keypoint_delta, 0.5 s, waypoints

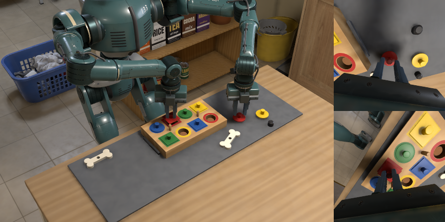R -1 997 1149, 0 100 0, 100 0 -5, 15. L 259 1025 1193, 0 100 0, 100 0 4, 27. Base. Camera 1073, -1 65 76, 100 2 0

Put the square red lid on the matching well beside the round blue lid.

R500513499508499501493499502 L500513500500499500500499500 B500500500
